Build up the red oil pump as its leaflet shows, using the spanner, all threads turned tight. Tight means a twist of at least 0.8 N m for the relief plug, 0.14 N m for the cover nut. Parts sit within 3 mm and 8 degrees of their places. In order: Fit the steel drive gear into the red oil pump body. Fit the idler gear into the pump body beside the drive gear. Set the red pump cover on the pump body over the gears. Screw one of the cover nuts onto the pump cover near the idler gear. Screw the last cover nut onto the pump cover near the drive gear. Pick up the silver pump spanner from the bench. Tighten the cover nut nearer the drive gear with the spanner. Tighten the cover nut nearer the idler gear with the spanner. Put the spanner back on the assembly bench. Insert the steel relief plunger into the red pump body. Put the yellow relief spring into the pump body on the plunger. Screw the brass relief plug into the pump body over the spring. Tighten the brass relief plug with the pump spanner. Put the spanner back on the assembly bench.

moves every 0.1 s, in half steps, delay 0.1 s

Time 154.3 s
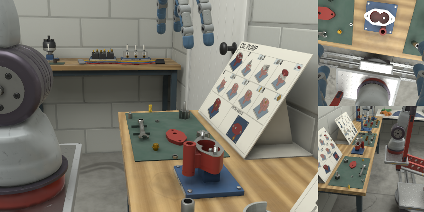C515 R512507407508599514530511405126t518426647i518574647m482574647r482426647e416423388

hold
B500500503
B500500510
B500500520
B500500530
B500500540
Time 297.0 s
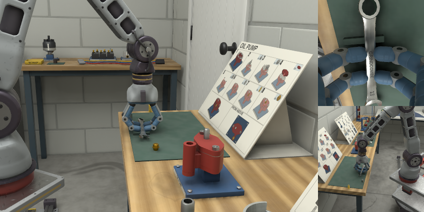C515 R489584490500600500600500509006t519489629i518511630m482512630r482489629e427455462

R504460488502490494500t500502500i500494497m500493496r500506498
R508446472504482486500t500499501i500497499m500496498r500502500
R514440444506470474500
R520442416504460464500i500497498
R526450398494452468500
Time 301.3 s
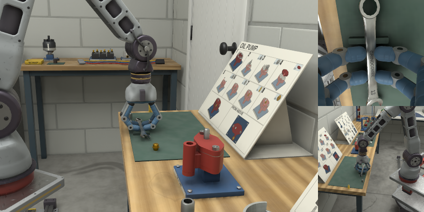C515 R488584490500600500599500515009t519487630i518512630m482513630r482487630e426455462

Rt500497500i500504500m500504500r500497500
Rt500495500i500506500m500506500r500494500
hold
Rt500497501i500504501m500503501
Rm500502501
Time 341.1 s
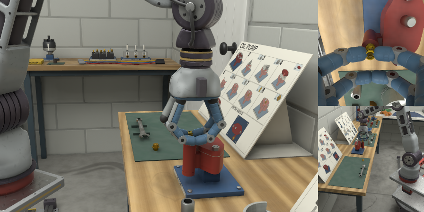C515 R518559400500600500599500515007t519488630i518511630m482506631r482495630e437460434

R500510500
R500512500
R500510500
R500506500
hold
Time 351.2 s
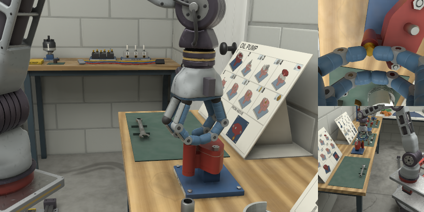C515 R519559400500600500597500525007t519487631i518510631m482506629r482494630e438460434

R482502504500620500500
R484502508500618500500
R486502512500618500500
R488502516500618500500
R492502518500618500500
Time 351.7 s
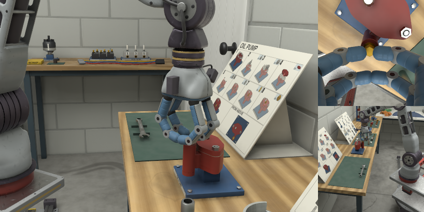C515 R514559401500600500566500425007t519487631i518510631m482506629r482494630e434458435

R496502518500618500500
R500502518502616500500
R502502516502598500500
R504502512500572502500t500506497i500492496m500494497r500506497
R502500506500538502500t500502499i500497499m500498499r500502499
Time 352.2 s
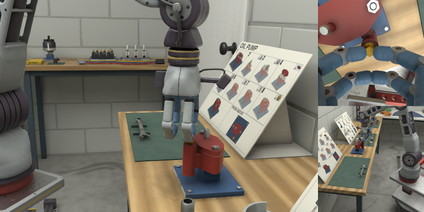C515 R513559405500600500463500407007t519487631i518510631m482506629r482494630e432457437

R502500502500506500500t500499500i500501500m500501500r500499500
R500502496500470500500
R498500492500438500500t500498500i500501500m500501500r500499500
R498500486500410500500t500498500i500501500m500501500r500499500
R502500484500392500500t500496500i500503500m500503500r500497500
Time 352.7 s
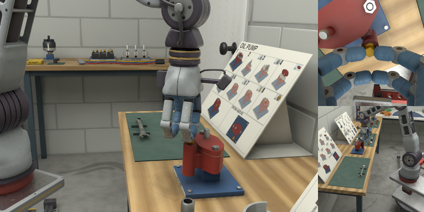C515 R513559405499600500484500401010t519486631i518512631m482508630r482493630e433457436

R506502484500384500500t500497500i500504500
R508500484500382500500t500499500m500504500r500496500
R510500486500382498500t500502499i500501499m500504500r500495500
R512500488500382498500
R516500492500382500500t500502500m500503501
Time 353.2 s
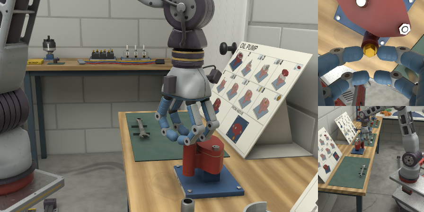C515 R515559401500600500579500439015t519484631i518515631m482512630r482488630e435459434

R518500496498384500500
R518500500498384500500
R516500504500382500500
R516500508500382500500
R514500510500386500500t500502500i500499500m500498500r500501500
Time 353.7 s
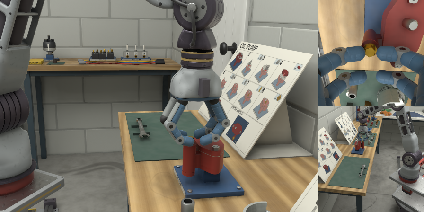C515 R519559400500600500590500543013t519486631i518515630m482514631r482486630e438460434

R510502510500404500500t500505500i500495500m500495500r500505500
R506500508500428498500t500505500
R504500504500460498500t499500500i500495500m500495500
Ri500500499m500495500r500505500
Ri500500499m500495499r500505500
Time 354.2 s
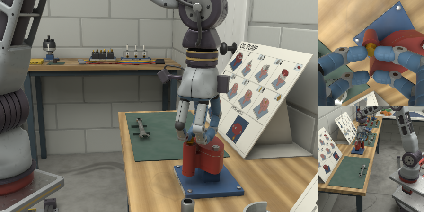C515 R521559402500600500545499589008t518488631i518512631m482509631r482491630e439460434

R500500500500508500500m500495500
R496500496500534500500t500502499i500497499m500498498r500501499
R494500492500564500500t501504498i500494498m500495497r500504497
R490500490500592500500m500495496
R486502490500608500500t500505498i500492497m500494497r500505497
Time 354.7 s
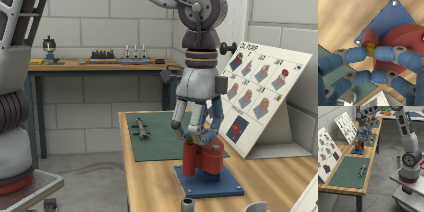C515 R521559401500600500565500576008t518488631i518512630m482506630r482493630e439460434

R482502494502614500500t500506497i500491496m500494497r500506497
R482500496502618500500t500506497i500490495m500493496r500507496
R482500500500618502500t500506496i500489494m500492495
R482502504500616502500t500507496r500508495
R484502508500616500500
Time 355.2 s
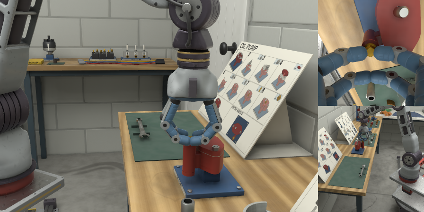C515 R516559400500600500595500470007t519488631i518511631m482505630r482494630e435459434

R486502512500618500500
R488502514502618500500
R492502516502618500500
R496502518500616500500
R498500518500614500500
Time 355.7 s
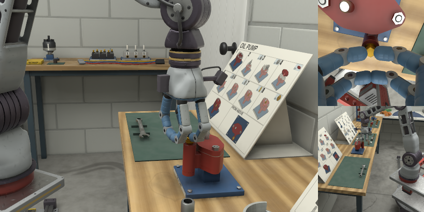C515 R513559403500600500516500401007t519488631i518512631m482505630r482494630e432457436

R502502516500596500500
R502502512502572500500
R502500508502540500500
R500500504500514500500
hold
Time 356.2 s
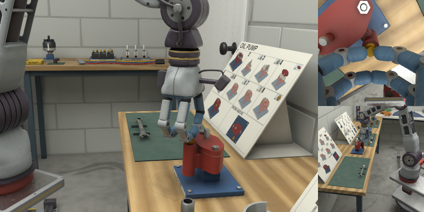C515 R513559406500600500452500412007t519489631i518512631m482505630r482494630e432457437

Ri501488493
R500500500500500500500
hold
hold
hold
R500500500500500500500
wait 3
Rt500506497m500493495r500507496
R500500500500496500500t500503499i500494497m500497498r500503498
R500502500500490500500t500499500i500499500m500501500r500499500
R498502496500466500500i500501500m500502500r500498500
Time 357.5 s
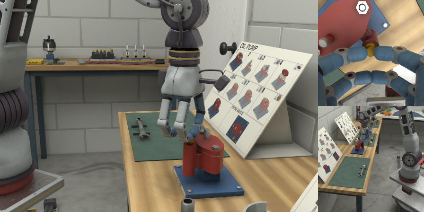C515 R513559406500600500452500412007t519488631i518512631m482505630r482494630e432457437

R498502492500436500500i500501500m500502500r500498500
R498500486500408500500t500498500i500502500m500502500r500498500
R500500484500392500500t500498500i500502500m500502500r500498500
R504502484498386500500t500496500i500504500m500504500r500496500
R508500484498382500500t500498500i500502500m500506500r500495500
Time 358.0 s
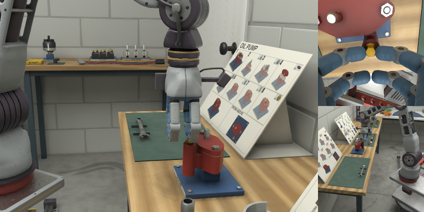C515 R513559404501600500515500401011t519486631i518514631m482508630r482491630e432457436

R510500484498382500500i500500499m500506500
R514500486500382500500t500501500m500504501r500497501
R516500492500382500500
R516500496498384500500
R518500500498384500500
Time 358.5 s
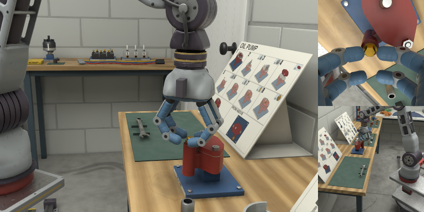C515 R516559400500600501595500468014t519485631i518515630m482515631r482486630e436459434

R518500504498382500500
R516500508500382500500
R514500510500386500500t500503500i500499500m500498500r500502500
R510500508500404500500t500506500i500495500m500495500r500505500
R506500508498428500500m500495500
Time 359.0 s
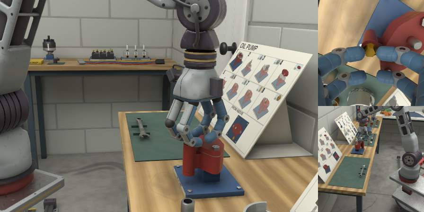C515 R521559401500600500566500575012t519487631i518514630m482514631r482486631e439460434

R504500506498460500500t500499500i500495501m500494500r500505500
R502502502500488500500t500498499i500500499m500494500r500505500
Rm500494500r500505500
R500502498500508500500t500502499i500497499m500498499r500502499
R498500496500534500500t500505498i500493497m500496496r500504496
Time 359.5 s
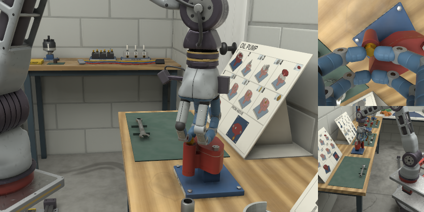C515 R521559402500600500545500589009t519487631i518512630m482507631r482493631e440460434

R494500492500564500500r500504496
R490500490500590500500t500505498i500492497m500496497r500504497
R486500490500608500500i500491496m500495498r500505498
R482500494502616500500t500506497i500490495m500495497r500505497
R482502496502618500500m500494496r500506496
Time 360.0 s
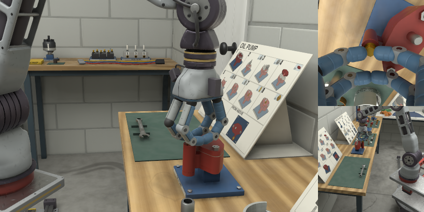C515 R519559400500600500594500534007t519488631i518511631m482506630r482494629e438460434

R482502500500616500500t500507496i500489494m500493496r500507496
R482500504500616500500
R484502510500618500500
R486502512500618500500
R490502514500616500500
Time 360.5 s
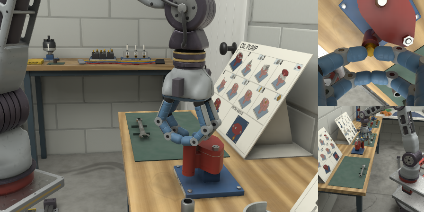C515 R515559400500600500580500440007t519488631i518511631m482506629r482494629e435458435

R492502516502616500500
R496502518502618500500
R500502518500614500500
R502500516500596502500
R504500512502572500500t500505497i500491495m500494497r500506497
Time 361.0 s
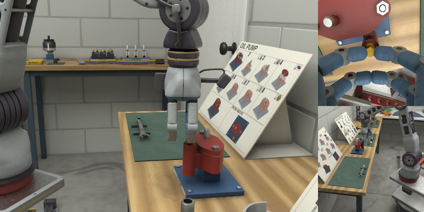C515 R513559405500600500476500403007t519488631i518511631m482506629r482494629e432457437

R504502506500538500500t500502499i500497498m500498499r500502499
R502502502500506500500t500499500i500501500m500501500r500499500
R500500496500468500500
R498500490500436500500t500498500i500501500m500501500r500499500
R498500486500410500500t500498500i500501500m500501500r500499500
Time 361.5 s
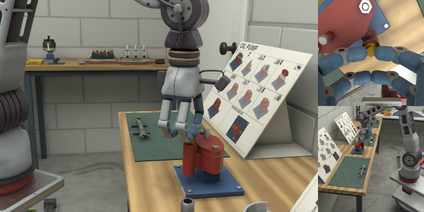C515 R513559406500600500462500407009t519488631i518513631m482507630r482493630e432457437

R500500484500392500500t500496500i500503500m500503500r500497500
R504500482498384500500t500497500i500504500
R506502482498382500500t500499500i500502500m500505500r500495500
R510502486500382500500m500505501
R514500488500384500500i500499500r500496501
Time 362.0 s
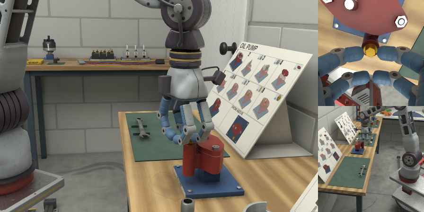C515 R514559401500600500564500424016t519484631i518516631m482511630r482489630e434458435

R516498492498384500500t500501500
R516500496498382500500
R518500500500382500500
R518500504500382500500
R516500508498382500500
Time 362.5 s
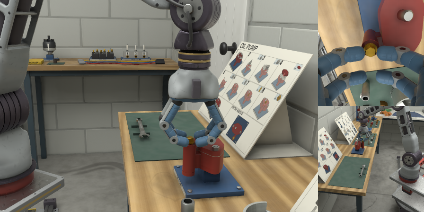C515 R518559400500600500598500522014t519485631i518515631m482514631r482486630e438460434

R514500508498386500500t500502500i500498500m500498500r500501500
R510500508500404500500t500506500i500495500m500495500r500505500
R508500508500428500500i500494500
R504500506500460500500t500505500i500494500m500495500r500505500
Rt500499499i500499499m500495500r500505500
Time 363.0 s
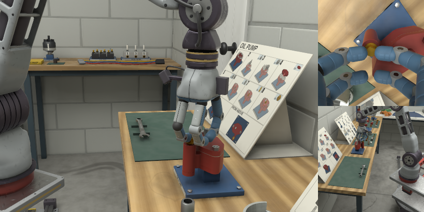C515 R521559402500600500547500588008t519489632i518512632m482510631r482490630e439460434

Rm500495500r500505500
Rt500501498i500497498m500499499r500501500
Rt500504498i500494497m500497497r500503497
Rt500505498i500493497m500496496r500504497
R498500498500518500500i500492497m500495497r500504497
